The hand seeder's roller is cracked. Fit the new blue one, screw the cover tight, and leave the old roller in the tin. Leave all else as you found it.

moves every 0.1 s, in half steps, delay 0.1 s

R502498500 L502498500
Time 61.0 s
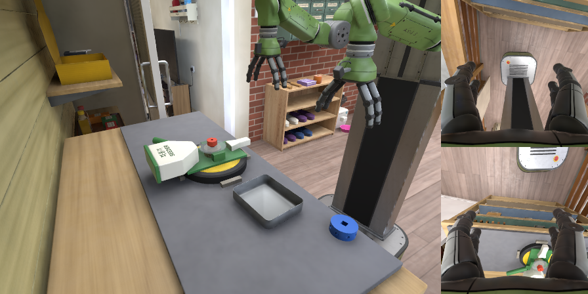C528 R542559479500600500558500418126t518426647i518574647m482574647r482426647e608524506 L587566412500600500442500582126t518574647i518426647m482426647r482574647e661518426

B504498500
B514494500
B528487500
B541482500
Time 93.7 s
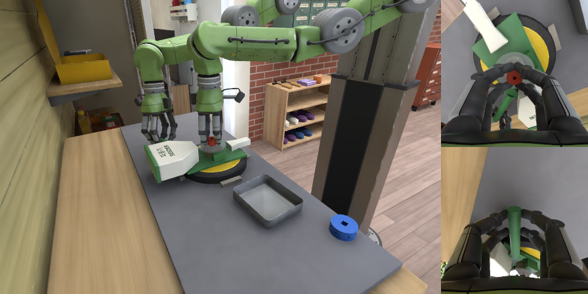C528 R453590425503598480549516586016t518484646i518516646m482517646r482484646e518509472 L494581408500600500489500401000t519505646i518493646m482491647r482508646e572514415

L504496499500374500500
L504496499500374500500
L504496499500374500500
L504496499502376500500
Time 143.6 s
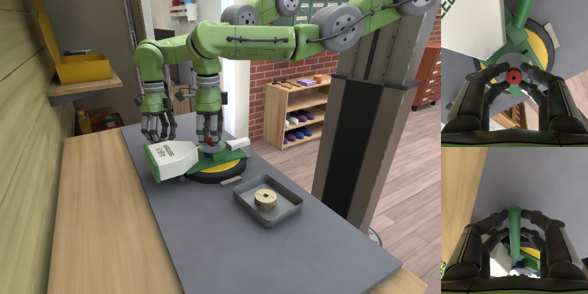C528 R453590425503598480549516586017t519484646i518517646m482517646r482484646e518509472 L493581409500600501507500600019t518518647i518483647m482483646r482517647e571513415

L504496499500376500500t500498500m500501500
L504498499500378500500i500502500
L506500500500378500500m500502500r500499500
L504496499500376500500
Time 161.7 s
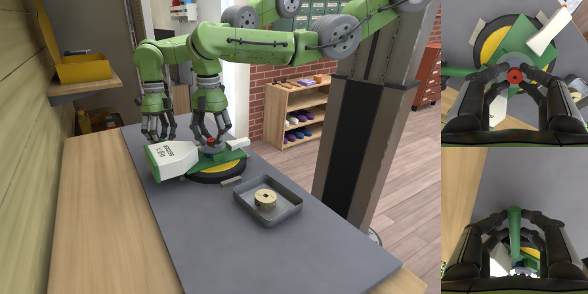C528 R453590425503598480549516586017t518484646i518516646m482516646r482484646e518509472 L494581408500600500591500458015t518516646i518484647m482484647r482516647e571518415

Lt500496500i500505500m500505500r500494500
L506498500502510500500t500496500i500505500m500502500r500500499
L506498500502550500500t500495500i500505500m500500499r500500499
L504498501500592500500t500495500i500505500m500500499
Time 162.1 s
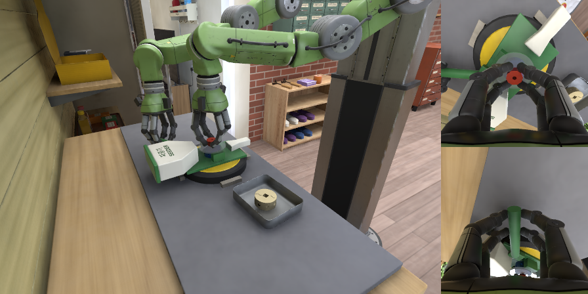C528 R453590425503598480549516586017t518484646i518516646m482517646r482484646e518509472 L494581408500600501588500453004t518511647i518490647m482487647r482513647e571518415

L504498501500614502500t500500499i500502499m500502499r500498499
L504498499500620502500t500498499i500507497m500508498r500493498
L504498499500622502500t500495497i500511495m500512496r500487496
L502498499500622500500t500493496i500513493m500514494r500485494
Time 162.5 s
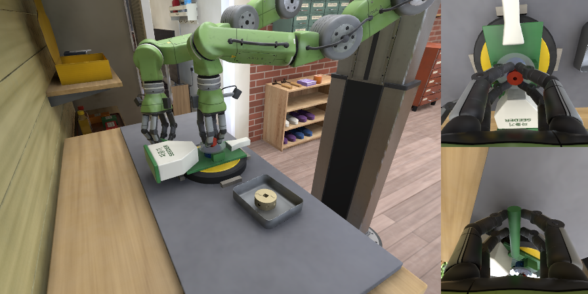C528 R453590425503598480549516586017t518484646i518516646m482516646r482484646e518509472 L494582409500600500528500404000t519508646i518493646m482489646r482513647e572518415

L502498499500622500500t500493497i500512494
L502496500500622500500r500486494
L504496501500622502500m500512495
L504496501500622502500
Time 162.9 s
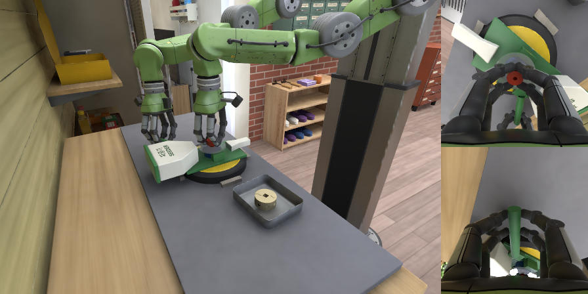C528 R453590425503598481549515586017t518484646i518516646m482517646r482484646e518509472 L494582408500600500445501416000t519507645i518494646m482491645r482512646e571516415

L502496500500622502500
L501496502500620500500
L503496503500622500500
L503496503500620502500
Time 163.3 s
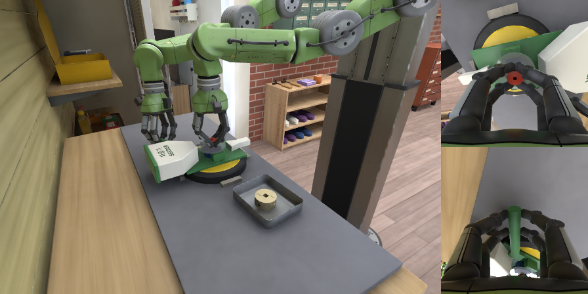C528 R453590425503598481549515586017t518484646i518516646m482517646r482484646e518509472 L494582408500600500403500476000t519506645i518494646m482492645r482512646e571515415

L503496503500606502500
L503496503500588500500
L503496503500580500500
L505496503502578500500
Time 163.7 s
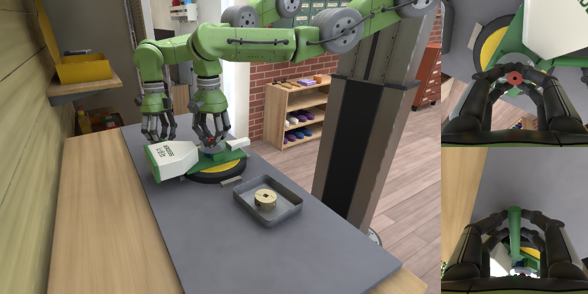C528 R453590425503598481549515586017t518484646i518516646m482517646r482484646e519509472 L494582408500600500416500554000t519506645i518494646m482492645r482511646e571514415

L505496503502578500500
L505496503500578500500
L505496503500578500500
L503496505502578500500
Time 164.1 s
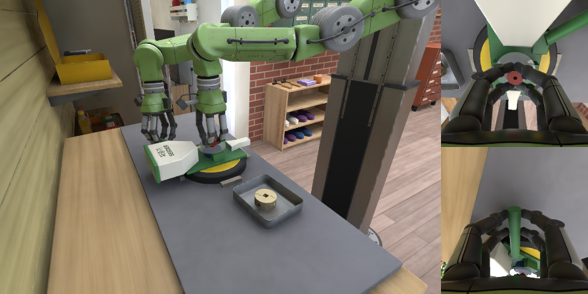C528 R453590425503598481549515586017t518484646i518516646m482517646r482484646e519509472 L494582408500600500457500590000t520505645i518493646m482494645r482509645e571513415

L503496505502578500500
Rt501508497i499486494m499487494r499512495 L505494503500578502500
L505494503500578502500
L505496505500574500500t498498499i500514494r500488496
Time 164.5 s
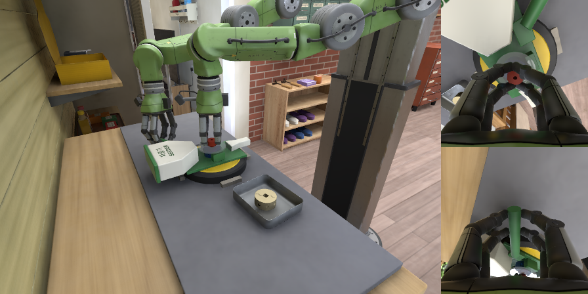C528 R453590425503598481549515586016t519484646i518516646m482517646r482484646e519509472 L494582408500600500511500599000t520501644i518493646m482496644r482509645e571512415

L505494505500548500500
R506496501 L506496500500490500500
hold
L504498501
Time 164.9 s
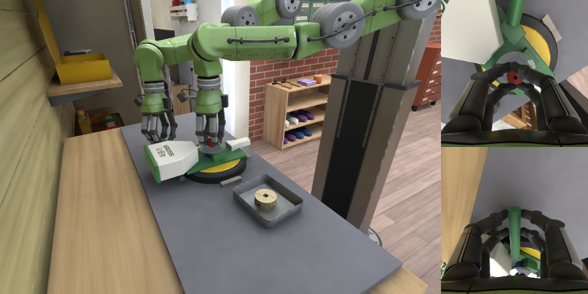C528 R453590425503598480549516586016t519484646i518516646m482516646r482483646e519509472 L494582408500600500526500597000t521500643i518492647m482498644r482509646e571511415

Ri499487495m499488496r499513496
hold
Rt500506498i499490496m499491497r499510497 Lm500506497r500489494
Rt500502499i500496499m500497499r500503499 Lt498510503i500504497m500496500r500499498
Rt500499500i500501500m500501500r500499500 Lt498527505i500483500m500477503r500517501
Rt500499500i500501500m500501500r500499500 L506498501t498533505i500469500m500464503r500529501
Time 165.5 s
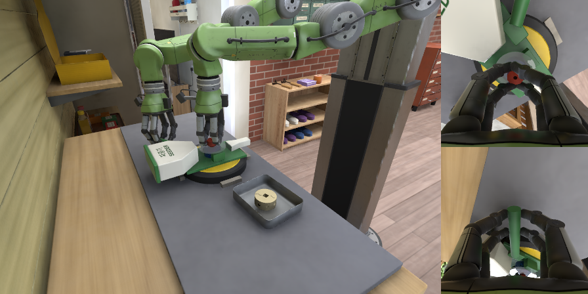C528 R453590425503598480549516586017t519483647i518517646m482517646r482483646e519509472 L494582408500600500524500597000t521500642i518492647m482497644r482509646e571511415

Rt500498500i500502500m500502500r500498500 Lt499540504i500468500m500464502r500531500
Rt500498500i500502500m500502500r500498500 Lt499523500i500480500m500479500r500520500
R504494501t500494500i500505500m500505500r500494500 L502494499t499510499r500508499
R504486501t500489500i500511500m500511500r500489500 L502486499t499502500m500498500
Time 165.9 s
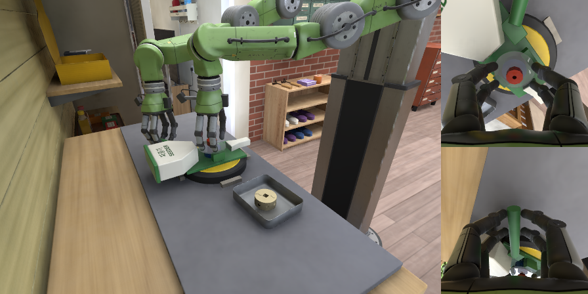C528 R453590425503598480549516586022t519481647i518519646m482519646r482480647e519509472 L494582408500600500525500597061t519539647i518462647m482461647r482539647e571512415

R503474505t500485500i500515500m500516500r500485500 L505472497500498502500
R503452511502502500500t499483500i500518500m500519500r500482500 L511448490499490504500t500499500
R503430519502506500500t499486500i500515500m500515500r500486500 L518430478499478506500
R512420540505512503500 L540436450498458508500
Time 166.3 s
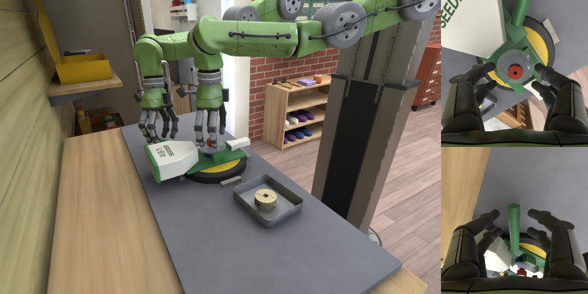C528 R453585426503598481549515586052t519465647i518533647m482534646r482466647e520509473 L494577407499600499522501597065t518541646i518460647m482459647r482541646e573512415

R521422563510520509500 L560456420497440512500
R532438585514524510500t500499500 L573474401498432514500
R536454594512524509500 L574484397500434515500
R533470589511522507500 L567492406500452508500
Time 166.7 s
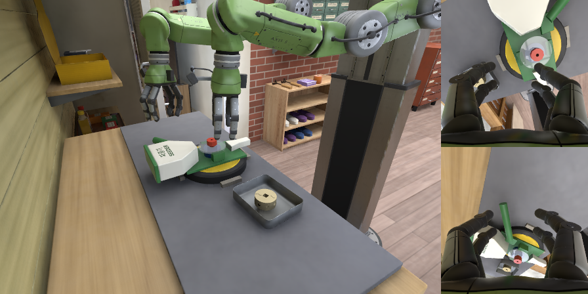C528 R455571436496599485557515581070t518457647i518542647m482543646r482458647e529512480 L502567396492600497492503600065t518541646i518460647m482459647r482541646e585517411

R526478575509518506500 L556494419499474504500
R518486552507512504500 L540496442500490502500
R512492532506508501500 L526498463500496500500
R506496516 L513498483
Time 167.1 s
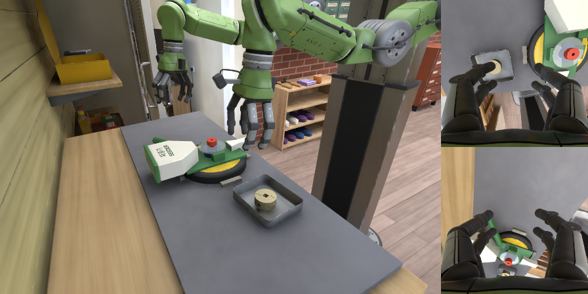C528 R460565453488599491567514572070t518457647i518543647m482543646r482458647e539515487 L515565379487599494464501593065t518541646i518460647m482459647r482541646e595521407

hold
hold
hold
hold
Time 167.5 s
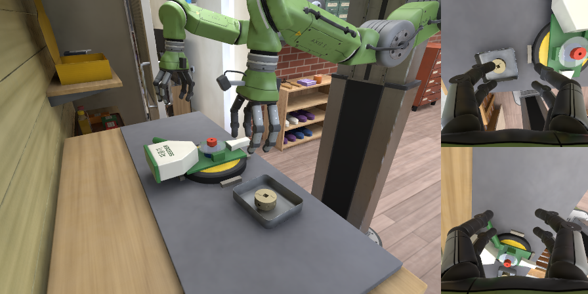C528 R461565456488599494569513571070t518457647i518543647m482543646r482458647e540515487 L517565375487599494463501593065t518541646i518460647m482459647r482541646e595521406

hold
R502500500
R502502500 L502500500
hold
hold
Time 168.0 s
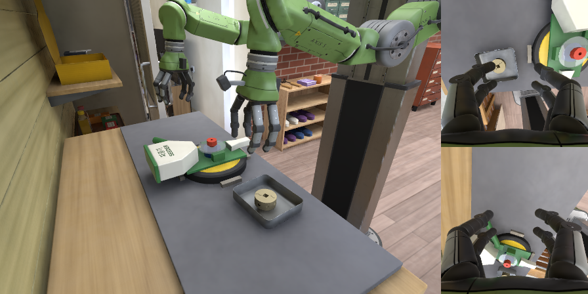C528 R461565456488599494569513571070t518457647i518543647m482543646r482458647e540516487 L517565375487599494463501593065t518541646i518460647m482459647r482541646e595521406

hold
hold
hold
hold
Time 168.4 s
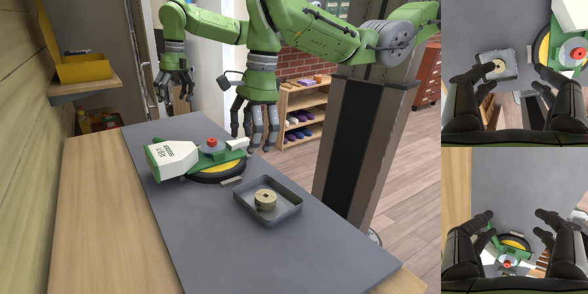C528 R461565456488599494569513571070t518457647i518543647m482543646r482458647e540516487 L517565375487599494463501593065t518541646i518460647m482459647r482541646e595521406

hold
hold
hold
hold
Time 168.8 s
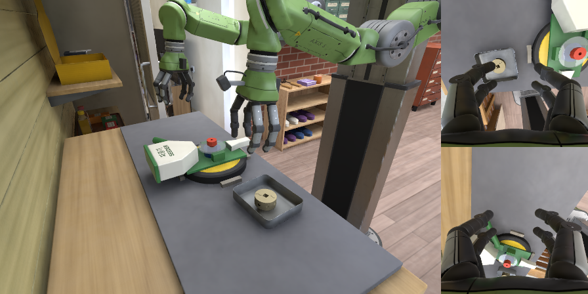C528 R461565456488599494569513571070t518457647i518543647m482543646r482458647e540516487 L517565375487599494463501593065t518541646i518460647m482459647r482541646e595521406

done
